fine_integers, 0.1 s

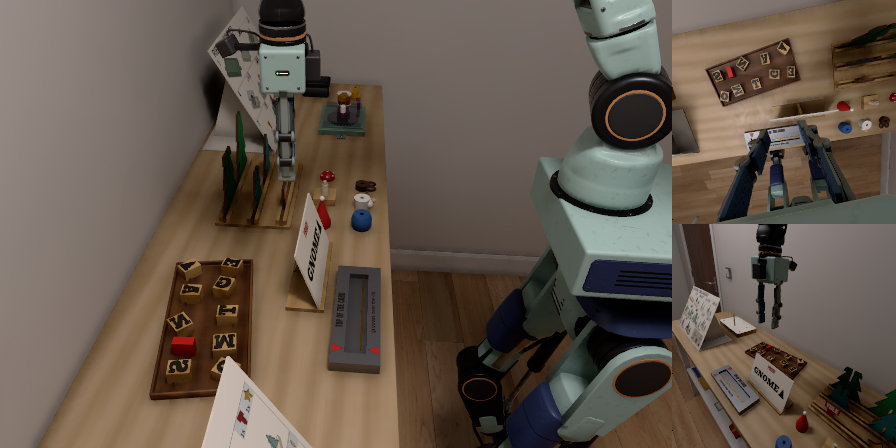R 519 10 1078, -1 0 -100, 11 -99 0, 51. Base. Camera 406 771 1489, 4 -82 -57, -100 -6 3
51852,995,107764,31352,1701,-166,5057,0,0,0

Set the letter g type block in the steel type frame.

56521,3358,104764,31279,2657,-29,5055,-22,-22,1
